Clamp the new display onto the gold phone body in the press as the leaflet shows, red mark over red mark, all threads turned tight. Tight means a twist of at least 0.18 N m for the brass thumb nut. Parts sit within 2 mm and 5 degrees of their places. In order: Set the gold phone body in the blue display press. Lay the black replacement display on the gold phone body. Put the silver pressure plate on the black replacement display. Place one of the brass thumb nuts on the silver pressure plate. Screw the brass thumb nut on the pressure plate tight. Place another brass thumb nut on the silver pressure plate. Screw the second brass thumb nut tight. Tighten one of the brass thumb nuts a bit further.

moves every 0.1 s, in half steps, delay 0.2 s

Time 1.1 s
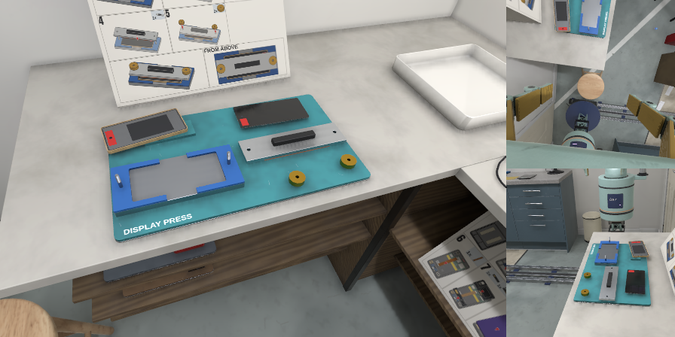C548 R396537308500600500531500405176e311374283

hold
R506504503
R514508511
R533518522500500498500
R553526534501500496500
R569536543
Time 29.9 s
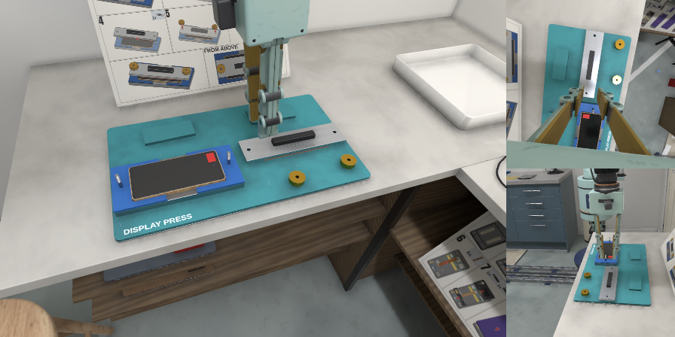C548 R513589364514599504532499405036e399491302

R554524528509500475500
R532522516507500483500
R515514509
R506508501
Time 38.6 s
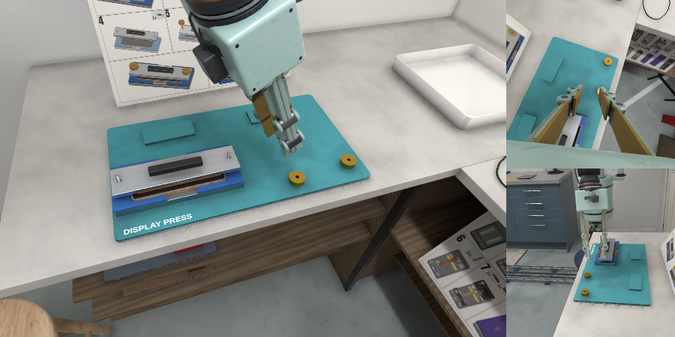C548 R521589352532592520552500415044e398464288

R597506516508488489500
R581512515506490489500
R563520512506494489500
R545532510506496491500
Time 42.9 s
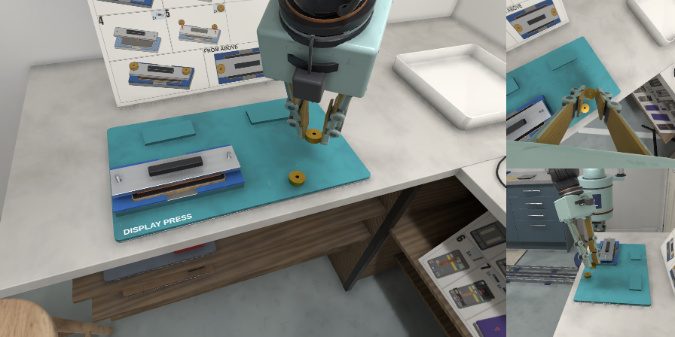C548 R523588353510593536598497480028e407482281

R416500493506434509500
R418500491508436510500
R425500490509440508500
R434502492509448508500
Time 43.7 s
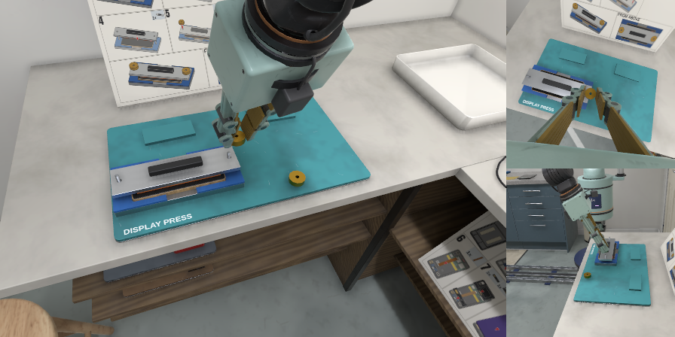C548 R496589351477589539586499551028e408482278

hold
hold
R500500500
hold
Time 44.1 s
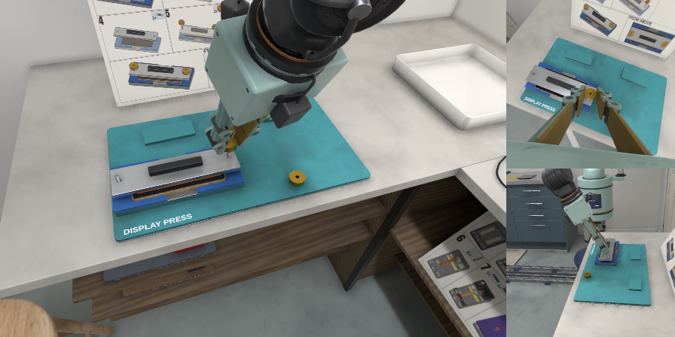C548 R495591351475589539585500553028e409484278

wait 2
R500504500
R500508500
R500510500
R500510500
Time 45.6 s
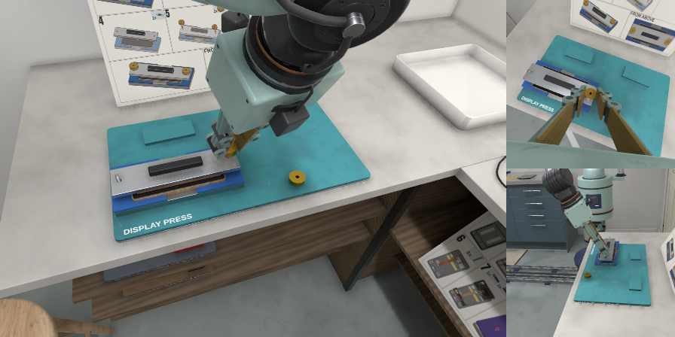C548 R495594351475589539585500553028e410487278

hold
hold
hold
hold
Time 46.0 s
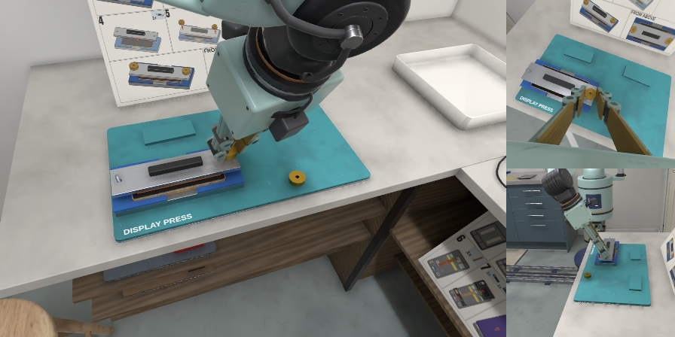C548 R495596351475588540585500553042e410488278

hold
R500500500498496498500
R498500502498478487500
R498500502498458475500
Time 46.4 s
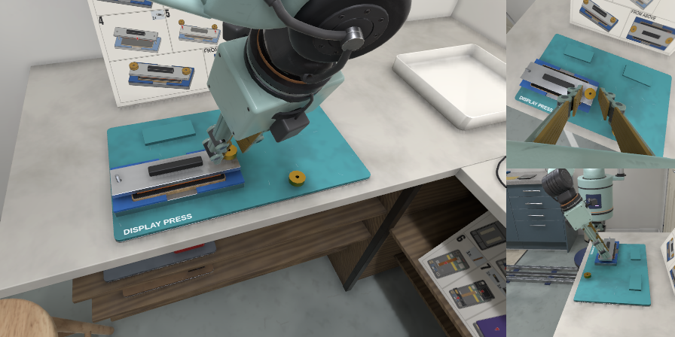C548 R495596351475588540584500554043e410487278

R495500503496446469500
R498500502492444468500
R497502504486444467500
R497500504483444468500
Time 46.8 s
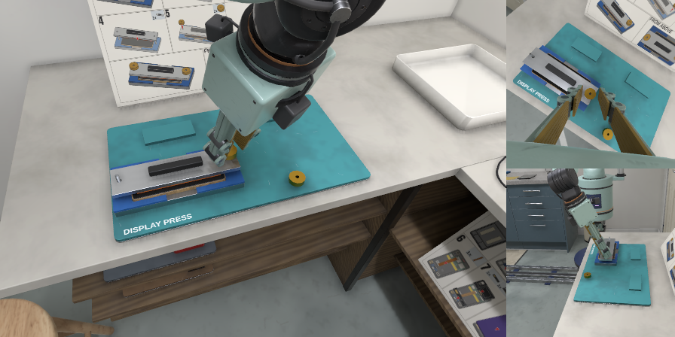C548 R494596351480593531564488576043e407482283

R497500504481442470500
R499500504478442474500
R497500504478440476500
R497502504479440480500
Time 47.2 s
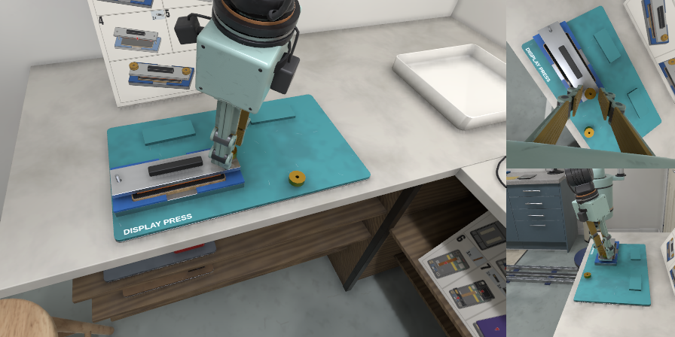C548 R494596352490598516525487596043e401475291

R500502502484442485500
R500500502488446490460
R500498500493464495460
R500500500496486497460
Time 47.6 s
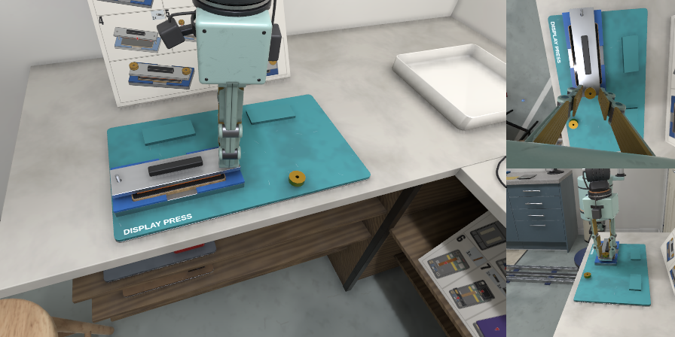C548 R494597352499600501477498597043e397473297

R500500500498498500466
hold
R500500500500502500500
R500500500500508500500
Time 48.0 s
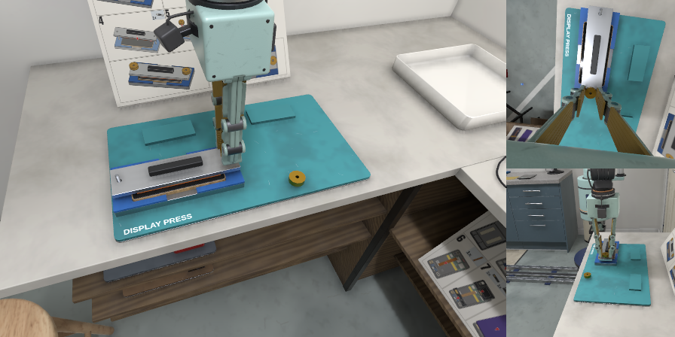C548 R494597352500600500470500596029e396473298

R500500500500536500500
R500500502500566500500
R500500502500582498500
R500500502500584500500
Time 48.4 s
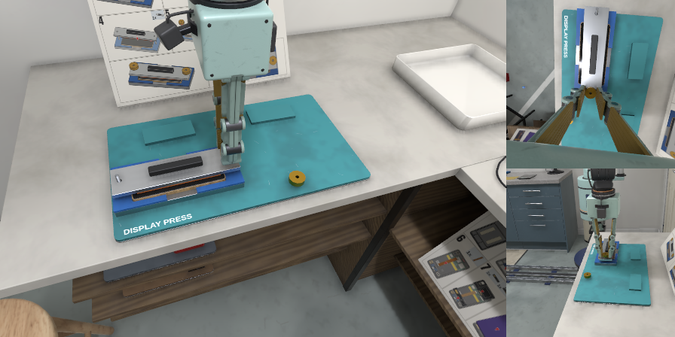C548 R494597352500600500487500599029e396473298

R500500500500584500500
R500500500500584500500
R500500500500584498500
R500500500500586500500
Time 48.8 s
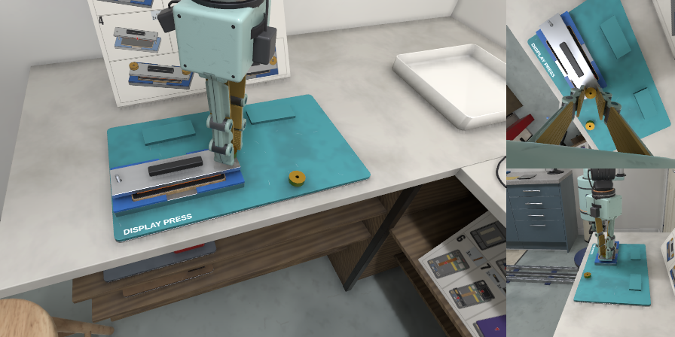C548 R494597352500600500553500585029e396473298

R500500500502586500500
R500500500502584500500
R500500502500584500500
R500500502500584500500
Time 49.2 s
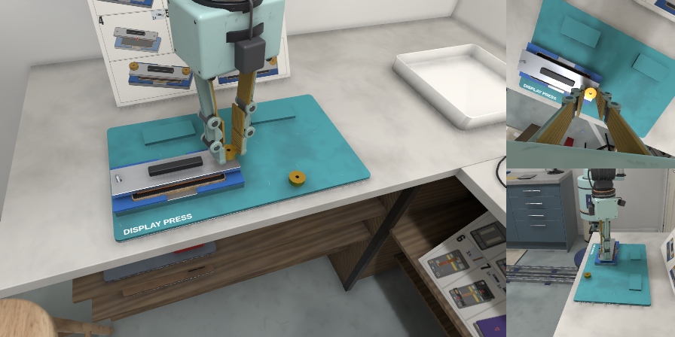C548 R494597352500600500589500545029e396473298

R500500500500586500500
R500500500500586500500
R500500500500584500500
R500500500500584500500
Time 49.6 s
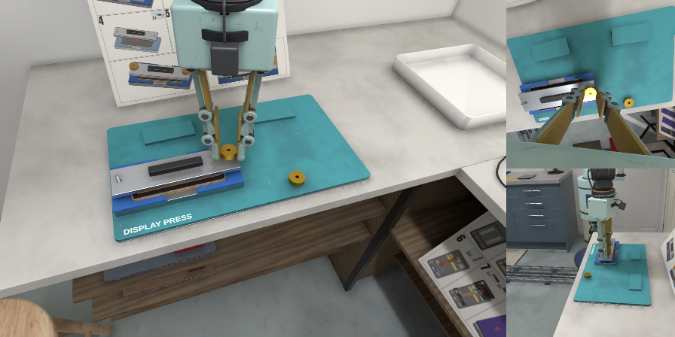C548 R494597352500600500599500484029e396473298

R500500500500584500500
R500500502500584500500
R500500502500586500500
R500500500500586498500
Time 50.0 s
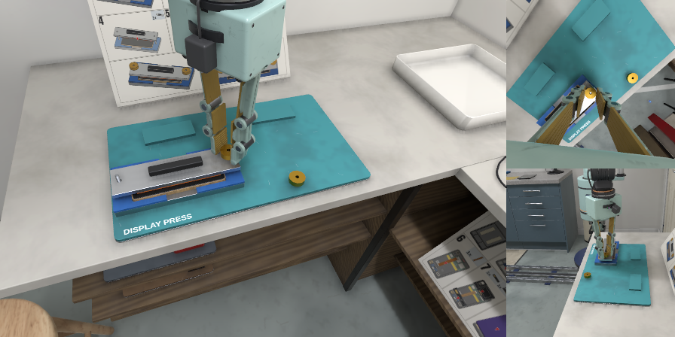C548 R494597352500600500572500430029e396473298

R500500500500584498500
R500500500500584500500
R500500502500584502500
R500500500500586500500
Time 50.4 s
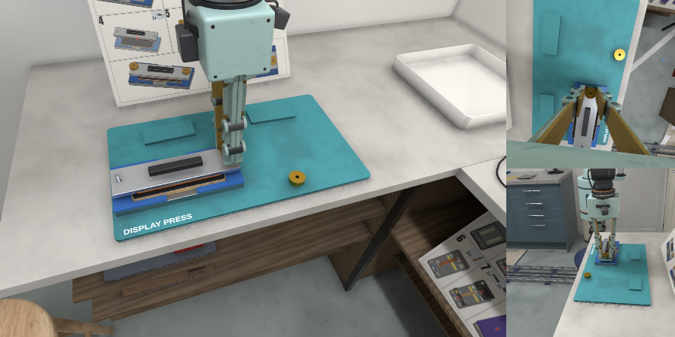C548 R494597352500600500510500401029e396473298

R500500500500586498500
R500500500500584500500
R500500502502584500500
R500500502502584500500
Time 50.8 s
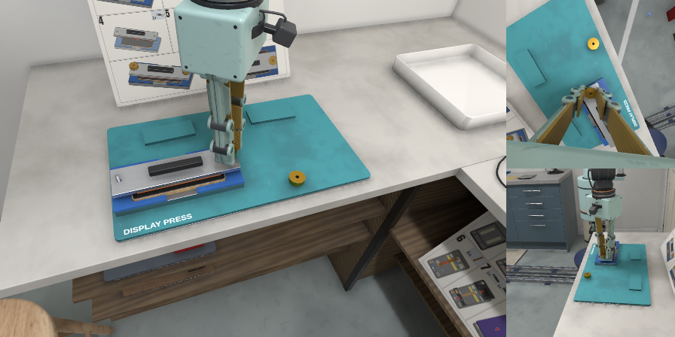C548 R494597352500600499457500410029e396473298

R500500502500586500500
R500500500500586500500
R500500500500584498500
R500500500500584500500
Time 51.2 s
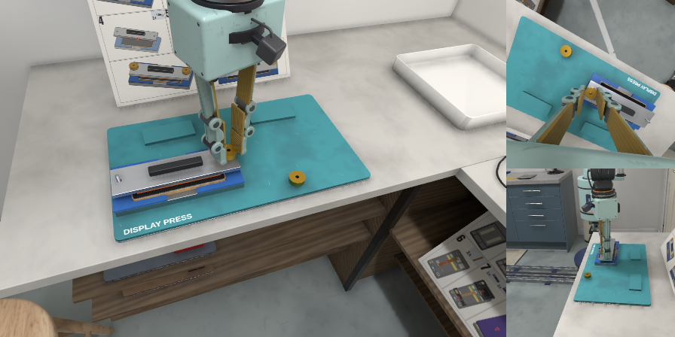C548 R494597352500600499409500458029e396473298

R500500502500584500500
R500500502500584500500
R500500502500586498500
R500500500500586498500
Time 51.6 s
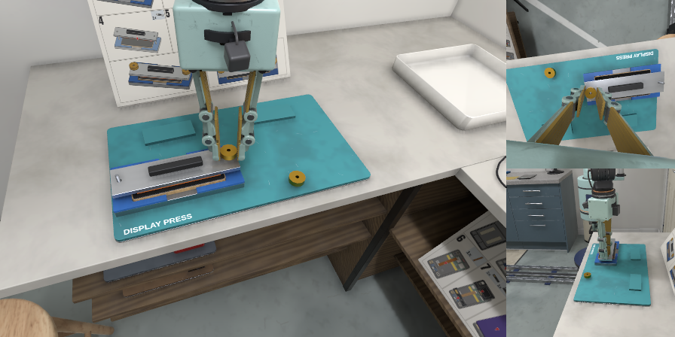C548 R494597352500600499401500510029e396474298

R500500500500584498500
R500500500500574500500
R500500502500544500500
hold
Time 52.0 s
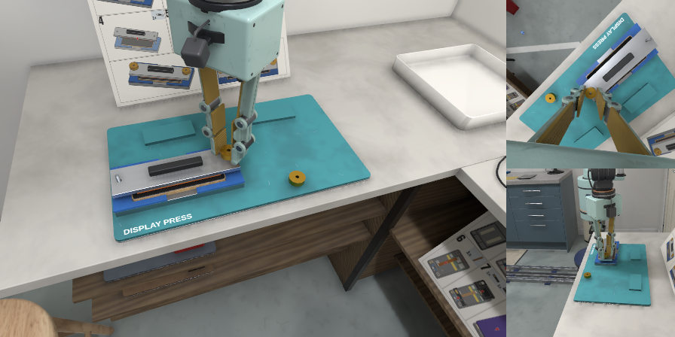C548 R494597352500600499429500570029e396473298

hold
R500500500500498500510
R500500500500498500509
hold
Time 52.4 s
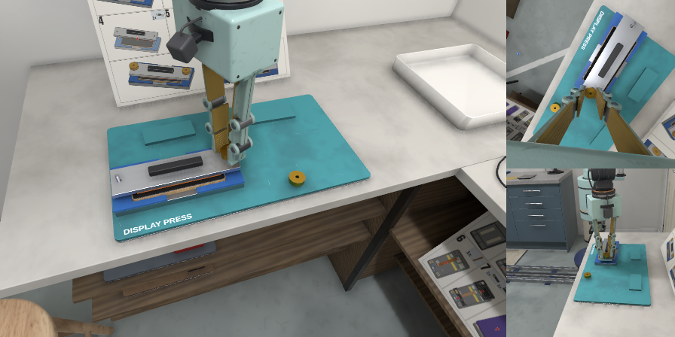C548 R494597352500600499434501575029e396473298

hold
hold
R500500500500476500500
R500500500500444500500
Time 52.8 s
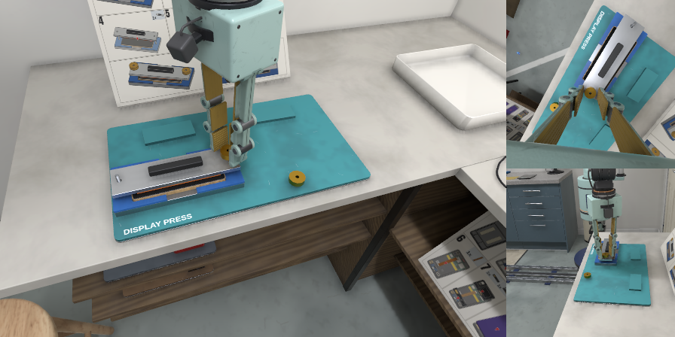C548 R494597352500600499432501573038e396473298

R500500500500422500500
R500500500500416500500
R500500500500416500500
R500500500500418502500
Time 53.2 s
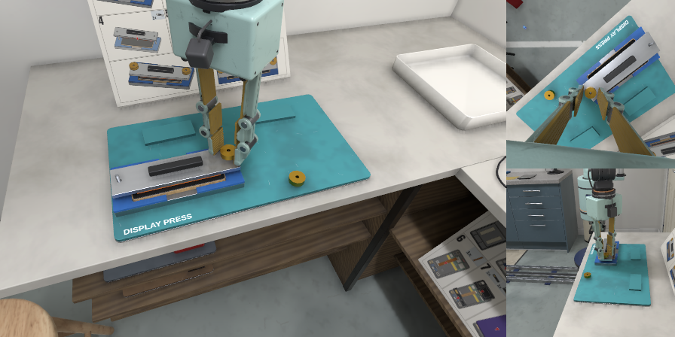C548 R494597352500600500406501534038e396473298

R500500500500418502500
R500500500500418500500
R500498500500418500500
R500498500500416500500
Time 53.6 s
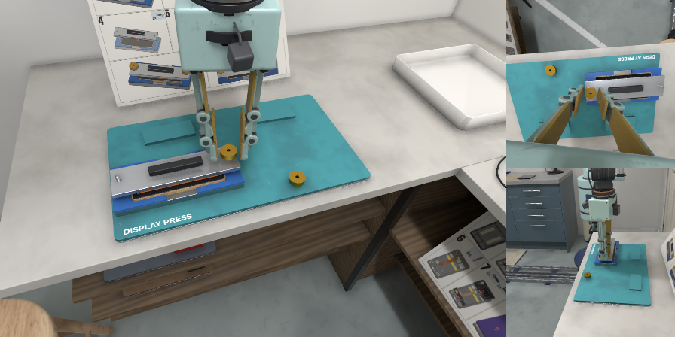C548 R494597352500600500403500475038e396473298

R500502500500416500500
R500500500500418500500
R500500500500418500500
R500502500500418502500
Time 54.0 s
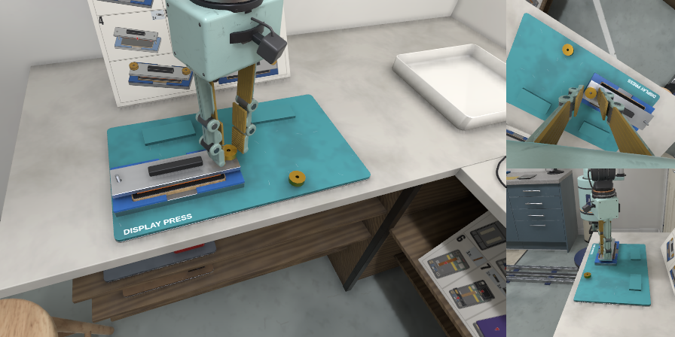C548 R494597352500600500441500420038e396473298

R500500500500416500500
R500500500500416500500
R500498500500418500500
R500500500500418500500
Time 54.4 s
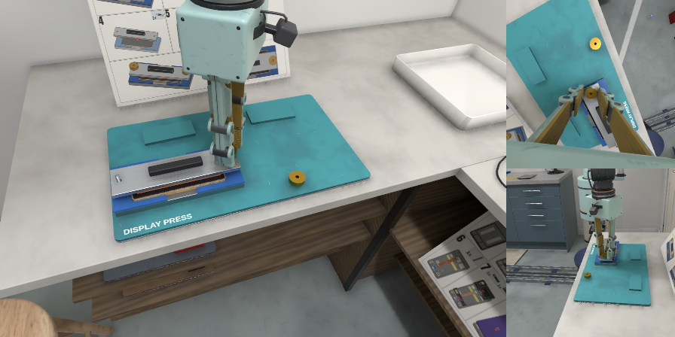C548 R494597352500600500498500400038e396473298

R500500500500418500500
R500500500500416500500
R500500500500416500500
R500500500500418500500
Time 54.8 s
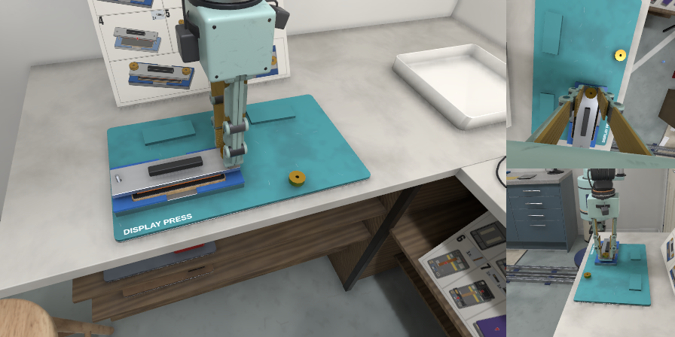C548 R494597352500600500548500412038e396473298

R500500500500418500500
R500500500498418500500
R500500500498416500500
R500498500500416500500
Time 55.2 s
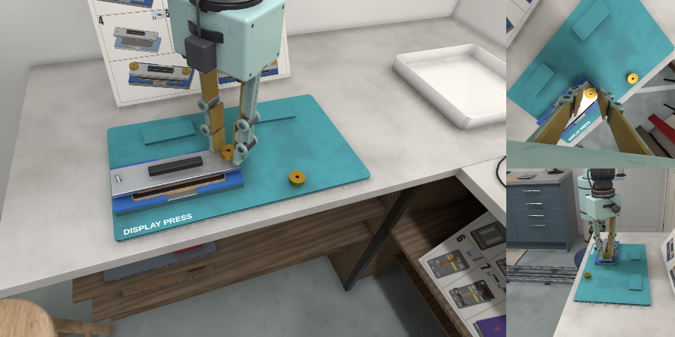C548 R494597352500600500593500462038e396473298

R500500500500418500500
R500502500500418500500
R500500502500418500500
R500500500500418500500
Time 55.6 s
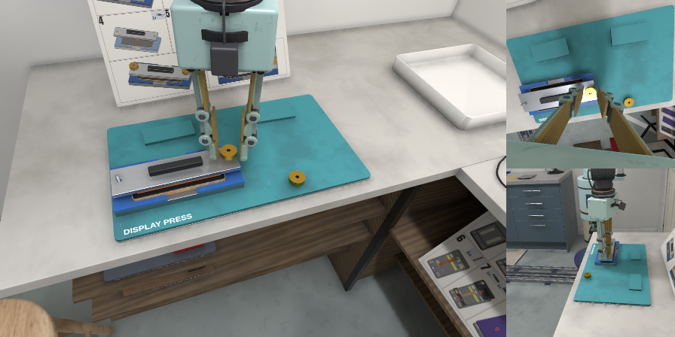C548 R494597352500600500599500514038e396473298

R500500500500416500500
R500500500500416500500
R500500500500418500500
R500500500500418500500
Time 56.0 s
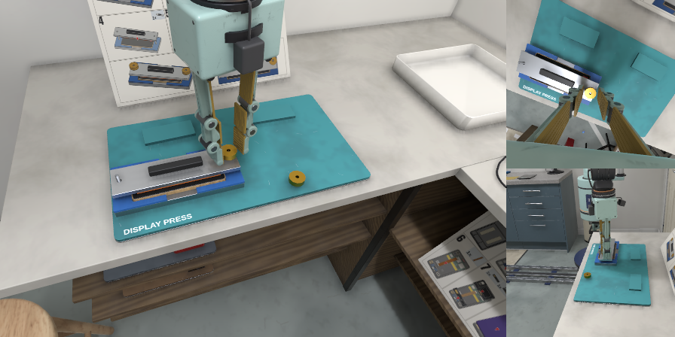C548 R494597352500600500573500569038e396473298

R500500500500418500500
R500502500500418500500
R500500500500418500500
R500498500500420500500
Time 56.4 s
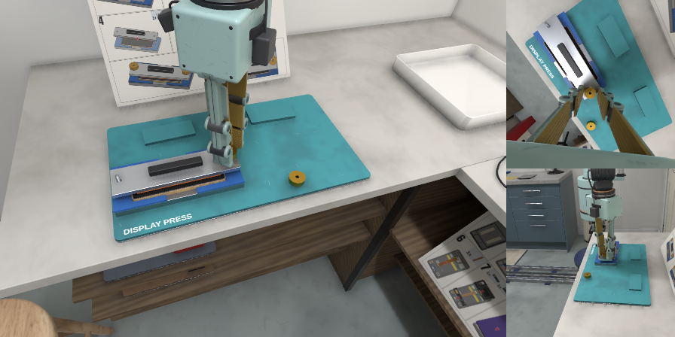C548 R494597352500600500514500599038e396473298

R500500500500446500500
hold
hold
R500500500500502500462
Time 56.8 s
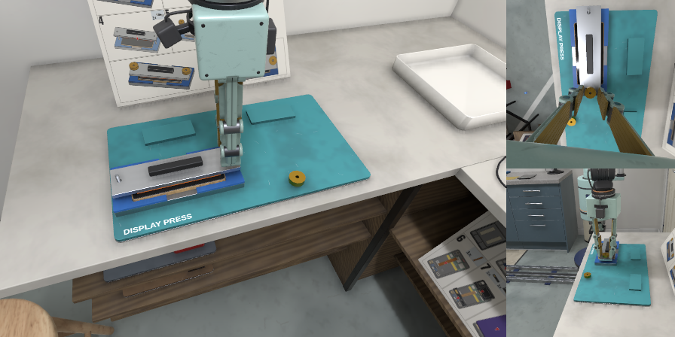C548 R494597352500600500482500598038e396473298

hold
hold
hold
hold
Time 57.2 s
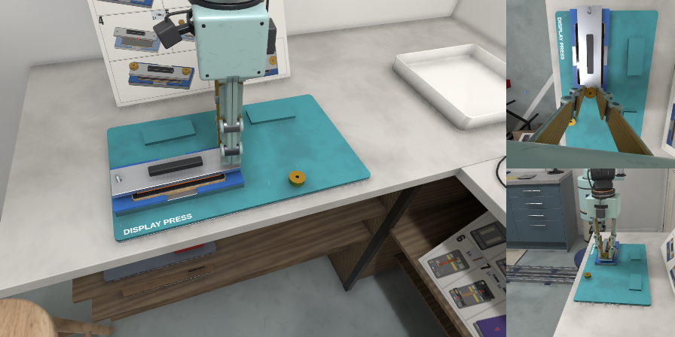C548 R494597352500600500483500599027e396473298

hold
R500500500500504500500
R500500500500530500500
R500500500500562500500
R500500502500580500500
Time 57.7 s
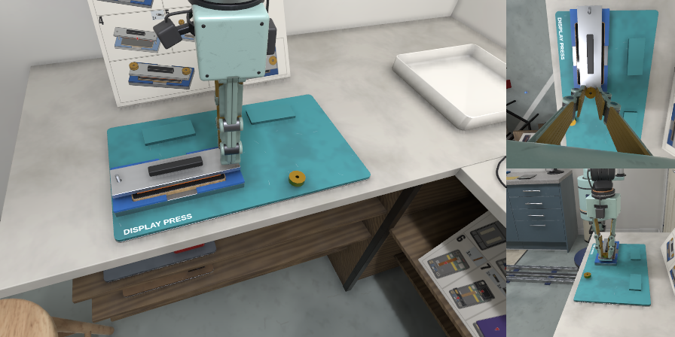C548 R494597352500600500491500600027e396473298

R500500502500582500500
R500500502500582500500
R500500502500582500500
R500500502500584500500
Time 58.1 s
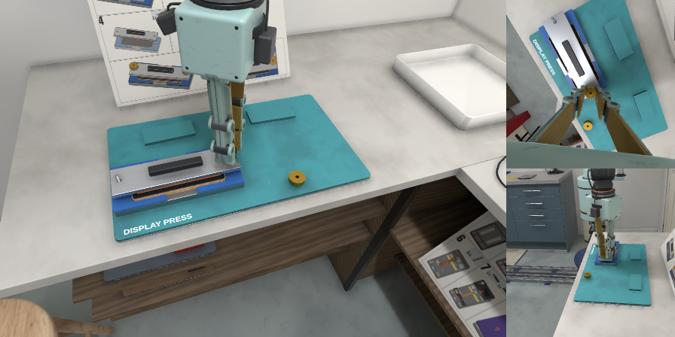C548 R494597352500600500541500591027e396473298

R500500502500584500500
R500500502500582500500
R500500502500582500500
R500500502500582500500
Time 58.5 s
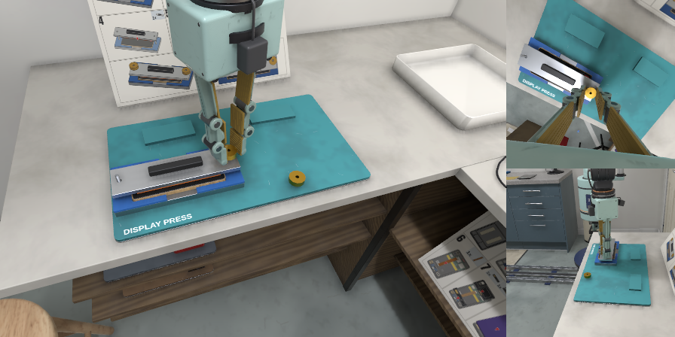C548 R494597352500600500589500545027e396473298

R500500502500584500500
R500500502500584500500
R500500502500582500500
R500500502500582500500
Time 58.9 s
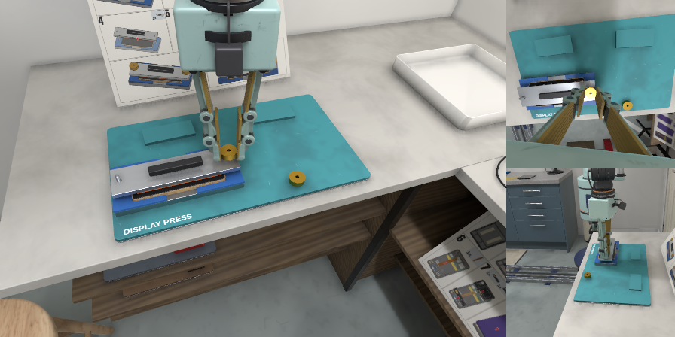C548 R494597352500600500600500493027e396473298

R500500502500584500500
R500500502500584500500
R500500502500582500500
R500500502500582498500
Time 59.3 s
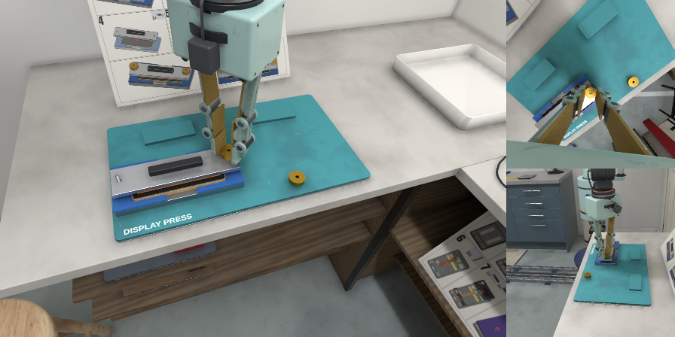C548 R494597352500600500578500437027e396473298

R500500502500582498500
R500500502500582500500
R502500502500584500500
R502500500500584500500
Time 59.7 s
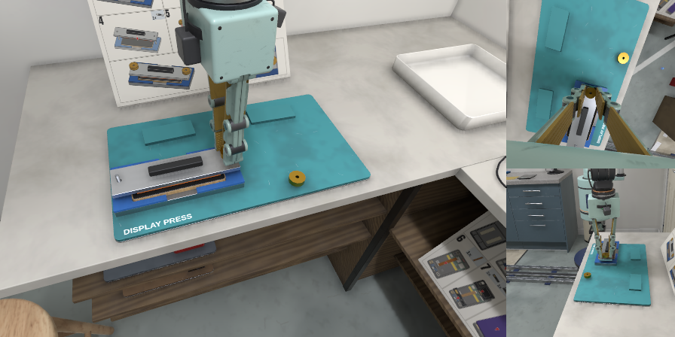C548 R494597352500600500529500404027e396473298

R500500500500582500500
R500500500500582500500
R500500502500582498500
R500500502500584500500
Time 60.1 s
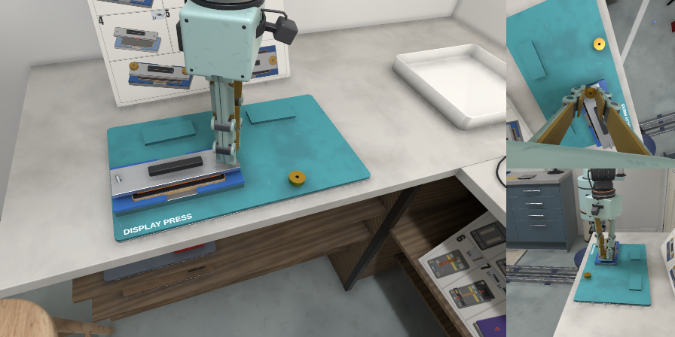C548 R494597352500600500470500405027e396473298

R500500500500584500500
R500500500500584500500
R500500500500582498500
R500500500500582500500
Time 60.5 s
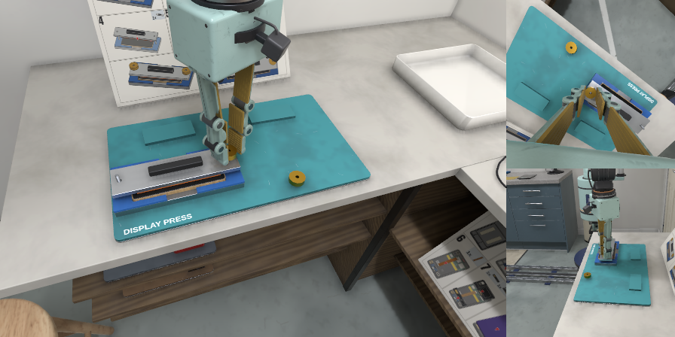C548 R494597352500600500416500446027e396473298

R500500500500584500500
R500500500500584498500
R500500500500582498500
R500500500500582500500
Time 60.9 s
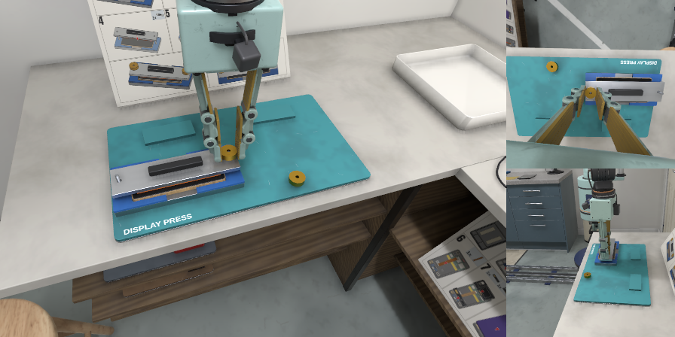C548 R494597352500600500400500496027e396473298

R500500500500582500500
R500500500500584500500
R500500500500576500500
R500500500500546500500
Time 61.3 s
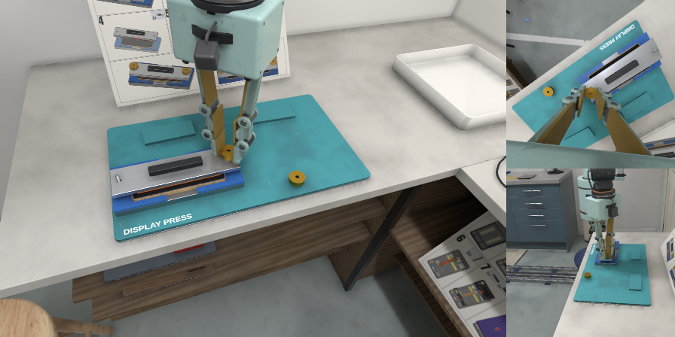C548 R494597352500600500415500553027e396474298

R500500500500516500500
hold
hold
R500500500500500500511
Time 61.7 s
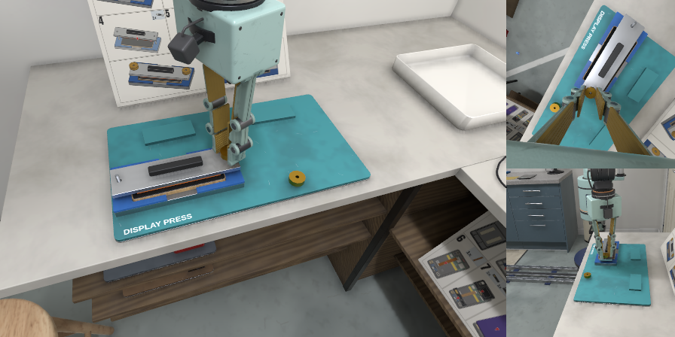C548 R494597352500600500433500575027e396474298

hold
hold
hold
R500500500500492500500
R500500500500464500500
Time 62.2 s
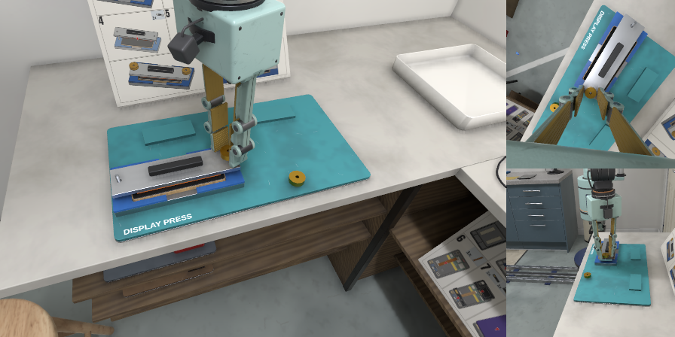C548 R494597352500600500433500575038e396474298

R500500500500434500500
R500500500500418500500
R500500500500416500500
R500500500500416500500
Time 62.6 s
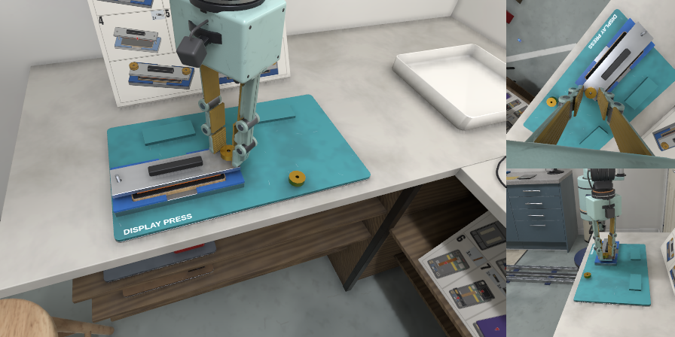C548 R494597352500600500410500543038e396474298

R500500500500418500500
R500500500500418500500
R500500500500418500500
R500500500500418500500
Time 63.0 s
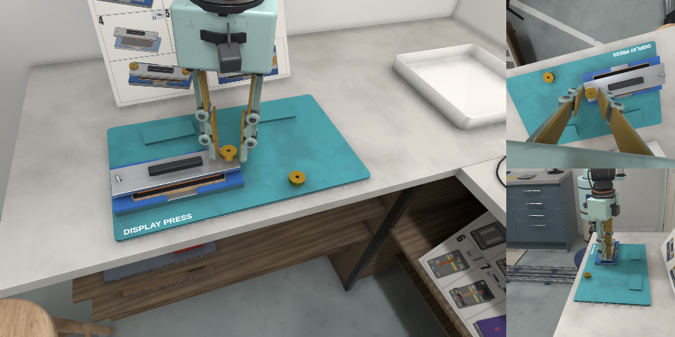C548 R494597352500600500400500491038e396473298

R500500500500418500500
R500500500500418500500
R500500500500418500500
R498500500500416500500
